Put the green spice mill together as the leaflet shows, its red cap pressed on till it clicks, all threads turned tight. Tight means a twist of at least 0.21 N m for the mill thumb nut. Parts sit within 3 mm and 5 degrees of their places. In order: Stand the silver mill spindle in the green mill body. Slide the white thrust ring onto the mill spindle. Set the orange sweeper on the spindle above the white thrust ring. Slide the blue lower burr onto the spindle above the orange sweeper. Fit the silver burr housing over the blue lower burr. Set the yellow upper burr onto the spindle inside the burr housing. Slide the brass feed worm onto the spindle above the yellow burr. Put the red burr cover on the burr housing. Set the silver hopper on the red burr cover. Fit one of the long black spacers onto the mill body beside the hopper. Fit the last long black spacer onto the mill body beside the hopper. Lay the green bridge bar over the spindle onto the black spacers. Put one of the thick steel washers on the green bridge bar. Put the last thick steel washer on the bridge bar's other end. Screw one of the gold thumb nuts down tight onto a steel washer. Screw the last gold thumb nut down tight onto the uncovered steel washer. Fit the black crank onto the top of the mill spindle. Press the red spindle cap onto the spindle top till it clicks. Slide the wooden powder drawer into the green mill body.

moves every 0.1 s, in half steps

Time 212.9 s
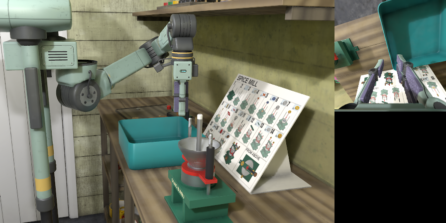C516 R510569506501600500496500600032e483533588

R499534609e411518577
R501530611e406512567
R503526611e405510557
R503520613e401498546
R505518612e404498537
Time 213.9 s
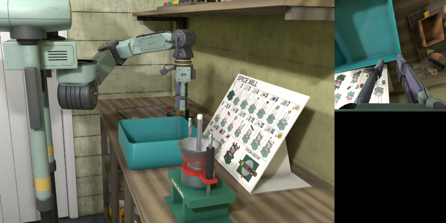C516 R513580565500600499496501600032e438537611

R517512611e469516508
R517510613e470490500
R519508612e477486497
R521508608e492498499
R522510604e503514504
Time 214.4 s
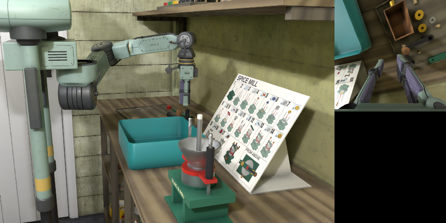C516 R518583595500600499496501600032e431538612

R518508588e508512503
R515506563e506506501
R511508539
R507510519
R503510508
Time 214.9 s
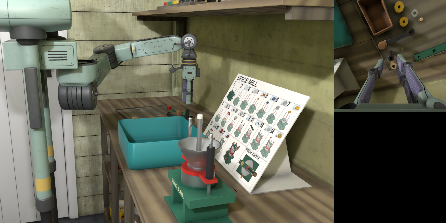C516 R521585611500600499496501600032e432541613

R502506502
hold
R500502498
hold
hold
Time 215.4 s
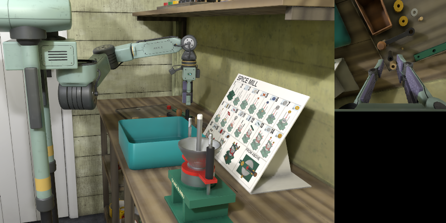C516 R521586611500600500496500600032e432541613

hold
hold
R500516500
R500532500
R500540500
R500534500
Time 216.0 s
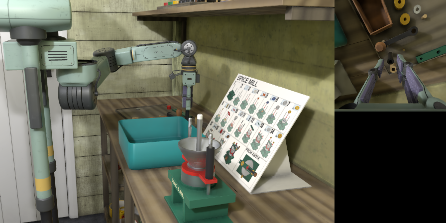C516 R521592611500600500496500600032e432544614

R500526500
R500516500
R500510500
hold
hold
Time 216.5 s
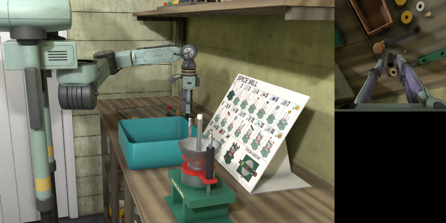C516 R521595611500600500496500600032e432547614

R500500500500500500475
hold
hold
hold
hold
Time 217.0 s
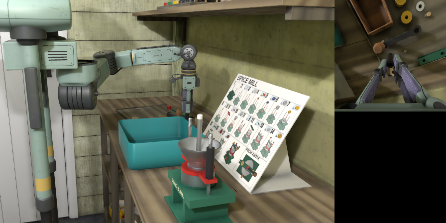C516 R521595611500600500496500600016e432547614

hold
hold
hold
hold
hold
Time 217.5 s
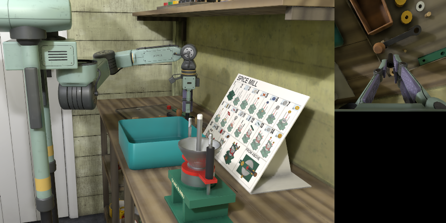C516 R521595611500600500496500600015e432547614

R500482500e504486497
R498464500e501476496
R486454504e491474495
R471456508e473476496
R443456514
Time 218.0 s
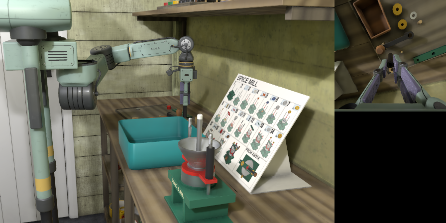C516 R517586612500600500496500600015e429542613

R419456513
R408464494
R411474466e418490489
R425480435e429484485
R440480413
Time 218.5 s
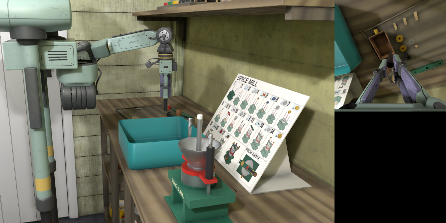C516 R495578604501600501496499600015e408539611

R460480398
R473478393e495476491
R485476387e509466491
R491472390e521462491
R497470389e533458491
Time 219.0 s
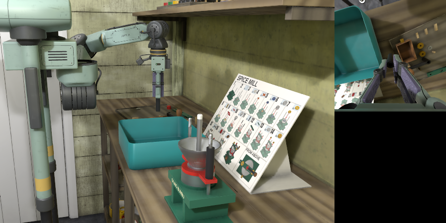C516 R489571576500600501496499600015e407531608

R503470389e543452488
R507470388e562468496
R509468388e579478499
R511468388e584470493
R513468387e601478488
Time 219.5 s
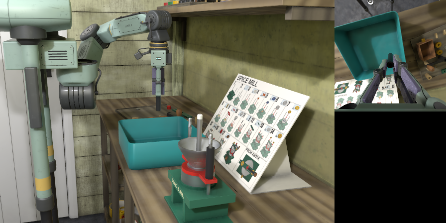C516 R491563547500600501496499600015e423521606

R516468391e619494488
R520468392e626494479
R520470392e622484465
R520468390e625488453
R522468392e627496442
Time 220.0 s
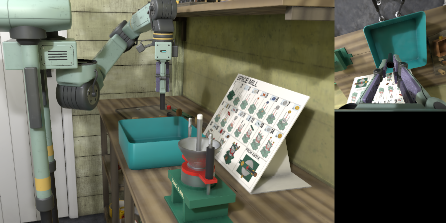C516 R496555519500600501496499600015e455518598

R524470394e622498431
R524470396e611494422
R526468396e601494414
R526468396e584488408
R528470395e579492400
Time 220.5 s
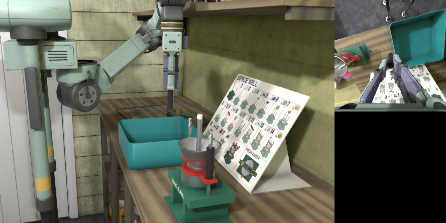C516 R503546491500600501496499600015e483515576

R530470397e561486401
R533470399e557492397
R535468398e550498392
R535470400
R538470404
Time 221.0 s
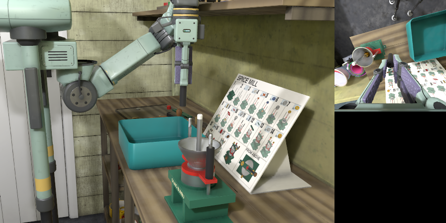C516 R511538464499600501496499600015e497513548

R536470410
R531480429
R522490453
R513500476
R507508491
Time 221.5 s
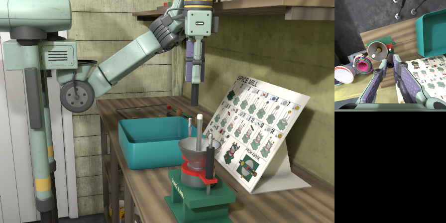C516 R517535450500600500496500600015e499511530

R504510497
hold
R500502502
hold
hold
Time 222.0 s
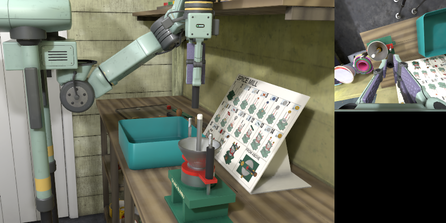C516 R517536450500600500496500600015e500512530

hold
hold
R492512501
R486524500e502504514
R488528500e502504514
R492524501500500502500
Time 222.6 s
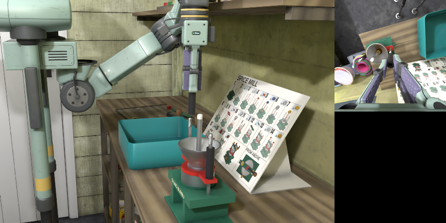C516 R515540450500600500496500600015e500512532

R496520501
R498514500
R500510500
R500506500
hold
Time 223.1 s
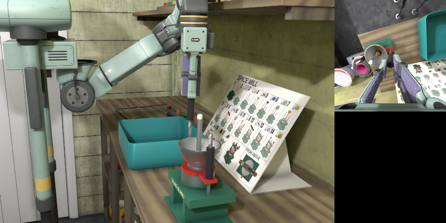C516 R514543450500600500496500600015e501514533

hold
hold
R501506504498500498500
R499514506496500497500
R501520506
R501520504
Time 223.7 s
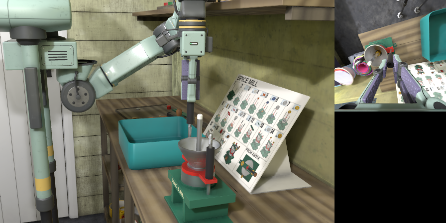C516 R514546451501600497496503600015e502516536

R500518502
R500516502
hold
hold
hold
R502510500504500499500
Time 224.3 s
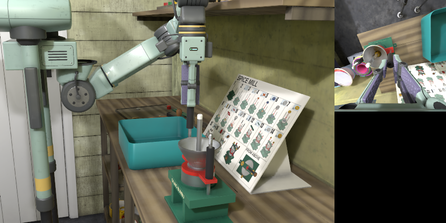C516 R514549451501600497496503600015e502517537

R502522498506500499500
R502536498
R502546498e506512503
R500552500e507516507
R500554500e509520509
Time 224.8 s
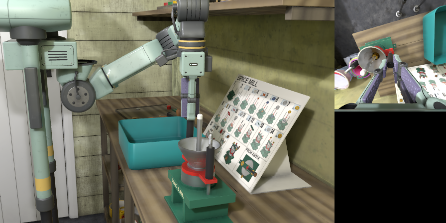C516 R514558450501600500496500600015e504520537

R500544500e509518507
R500532500e507512505
R500522500e504510503
R500514500e502506502
R500508500
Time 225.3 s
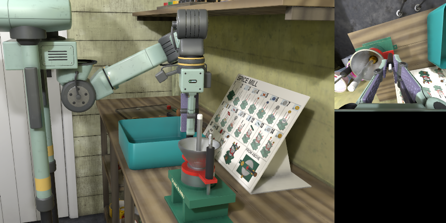C516 R514567450501600500496500600015e506523538

hold
hold
hold
R500500500500500502513
hold
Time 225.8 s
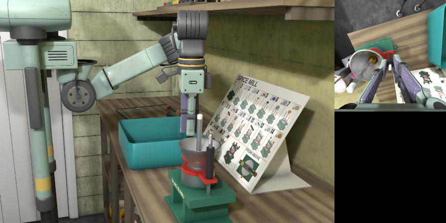C516 R514567450501600500496500600018e506523538

hold
R500500500
hold
hold
R500490500
R500472500
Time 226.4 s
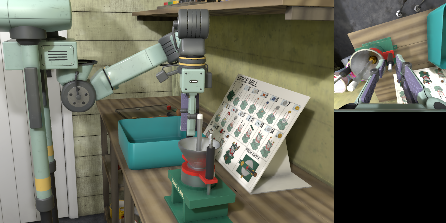C516 R514566450500600500496500600028e506523538

R500448502
R501426504
R496430515500504500514e482468502
R491450536500508500500
R486478564502510500500
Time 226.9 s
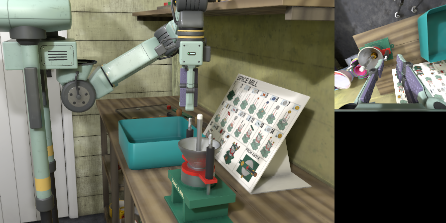C516 R513551455501600500499500600035e502517539

R482498589500514500500
R480510604500518500500
R479516610500520500500e477530602
R480522610502518502500e473536600
R482528607502518502500e467540597
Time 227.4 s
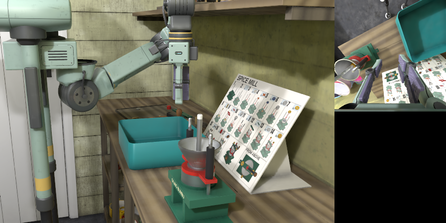C516 R508554483501600499515500599042e497524564

R484534609502518502500e447528602
R484536609502518502500e435524602
R486534605502518502500e424516597
R488536607500518502500e412514593
R490538606500518500500e405516586
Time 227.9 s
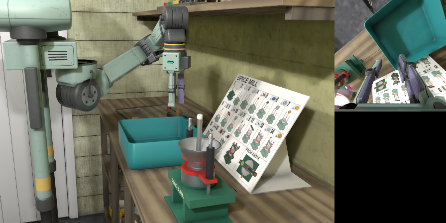C516 R505563511501600499531501595042e479530590

R492538606502518500500e399514576
R494536606502518502500e394510567
R494534608502516502500e395514557
R497532609500516500500e391512547
R499528609500518500500e392506537
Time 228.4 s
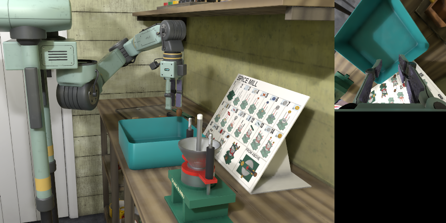C516 R503573539501600499546501589042e452535607

R498526607502518500500e403510527
R500524607502518500500e414508518
R503522611502518500500e421510513
R505520612502518500500e428502506
R505518612502518500500e439498500
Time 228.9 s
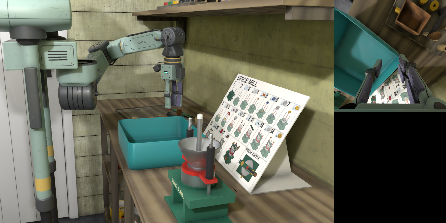C516 R504579568500600499560501580042e429537612

R507516610502518500500e454510502
R509516612502518500500e462506501
R511516610502516500500e471496498
R513514609502516500500e482498498
R515516611502518500500e492514503
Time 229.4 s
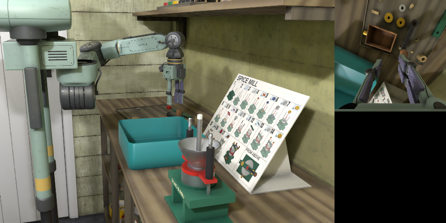C516 R506583598500600499572501570042e419538613

R517518611502518500500e501522506
R516518607502516500500
R518520606502516500500
R520524606502518500500e523520505
R522526604502518500500e531516504
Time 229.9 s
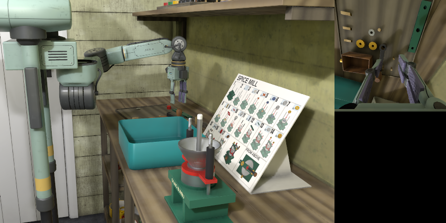C516 R510589627499600499582501558042e422545614

R522526604502516500500e537516503
R524528602502516500500e540516501
R523528598504514497500e549514502
R521524580504512497500e544514500
R516518560502510500500e538508497
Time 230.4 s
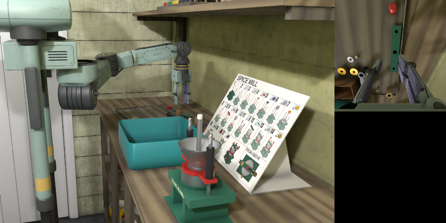C516 R515596651500600499588501547042e433549615

R513514535502506500500
R510514515
R506510503
R502506500
R502504500
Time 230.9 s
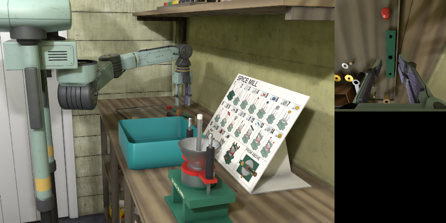C516 R516598655500600500589500545042e437550614

hold
hold
hold
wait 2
R500516500
R500532500500502500500
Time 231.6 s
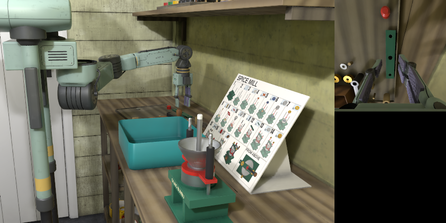C516 R517601655500600500589500545042e437551614

R500540500
R500534500
R500526500
R500518500
R500510500
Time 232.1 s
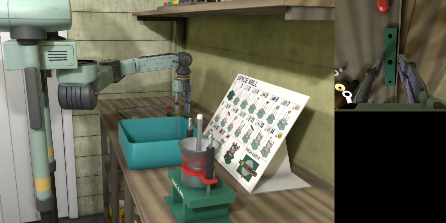C516 R517608655500600500589500545042e436556615

hold
R500502502
R500500502500500500475
hold
hold
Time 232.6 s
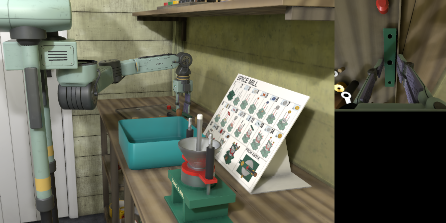C516 R517608655500600500589500545031e436556615

hold
hold
hold
hold
hold
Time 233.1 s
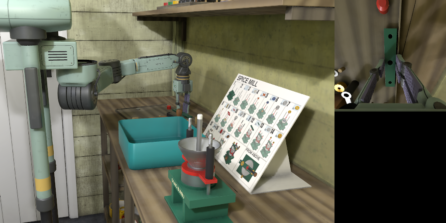C516 R517608655500600500589500545028e436556615

hold
hold
R500484498
R499464492
R497442474e488466498
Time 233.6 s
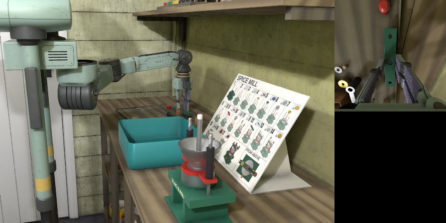C516 R517604654500600500589500545028e436554615

R494434452e475462497
R490436427500502500500e467464498
R488442411e461470497
R485446403498502500500e463474497
R487448403e473474496
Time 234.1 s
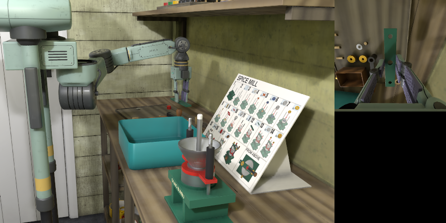C516 R514588633501600501590499543028e427546614

R488452397498502500500e475458491
R488460395e476446487
R489470390498502500500e482456488
R489480390e491474491
R491488390498504500500e497482494
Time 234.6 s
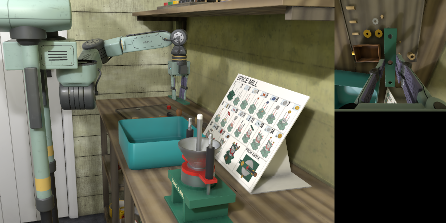C516 R510580605500600501591499542028e422535612

R491490388e505484495
R493492386e513482494
R495494386496502501500e524492497
R497494385498504500500e534498499
R499496387e542492496
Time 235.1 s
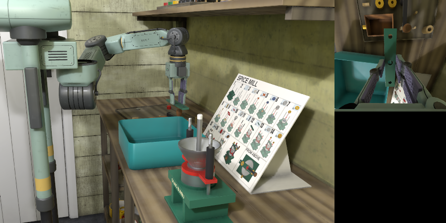C516 R508578576500600501592499540028e425532611

R501496385498502500500e547480492
R501496387498502500500e551474487
R501496389498504500500
R503496387
R503494387498502500500e586502482
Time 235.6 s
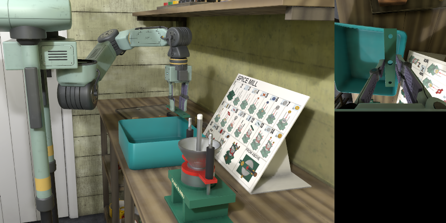C516 R509577546500600501593499538028e440526607

R505494388498502500500e598512479
R507490388498504500500e597500469
R507484388e601498458
R508478392498502500500e596492449
R512474391498502500500e597494440
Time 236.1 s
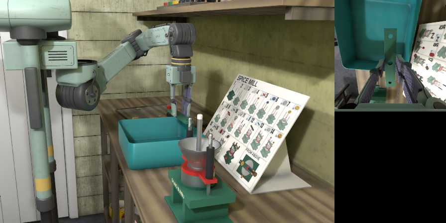C516 R510573517500600501593500535028e466526597

R512468395e594494433
R512462395498502500500e581482425
R512456397500504498500e574482419
R515452401500504498500e573490413
R515444403
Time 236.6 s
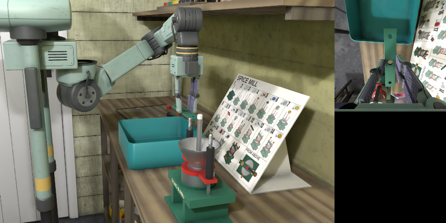C516 R514562490500600501594500533028e488522576

R516442409498502500500
R514438409e546486407
R516440411e541490404
R520446407500502500500e531480399
R521454402500504498500e518474397
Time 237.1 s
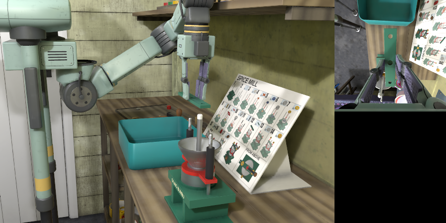C516 R517547467499600500595501532028e499517551

R528464393e514476393
R503502496500500502500
hold
hold
hold
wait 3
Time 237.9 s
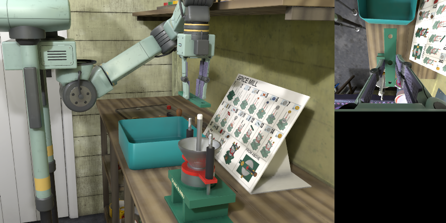C516 R517548468499600501595501531028e499517550

hold
R504502497e508510497
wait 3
R504504501
R499512522
R499520534498498498500
hold
R497500506500500500500
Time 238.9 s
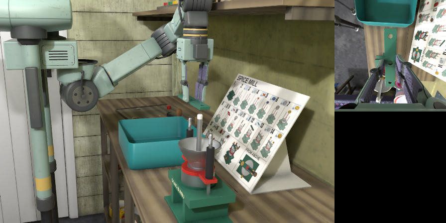C516 R517551472500600500595501532028e499519556

hold
hold
hold
hold
hold
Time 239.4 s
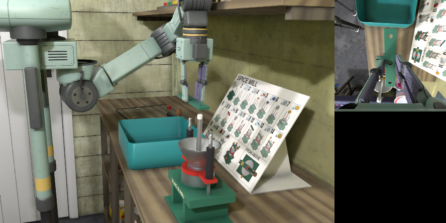C516 R517550472499600501595501532028e498518555

R486500488
R468502474e498488486
R447506453e504486469
R433506434e521506447
R442500417e524506426
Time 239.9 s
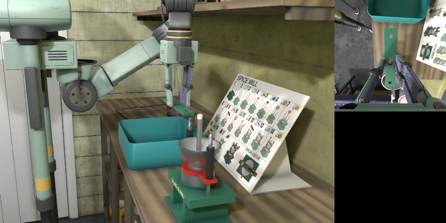C516 R505552461500600501595500532028e500517548

R466488410498502500500
R495474404
R521466404498502498500
R541466412498504498500e496486410
R551470427e492490424
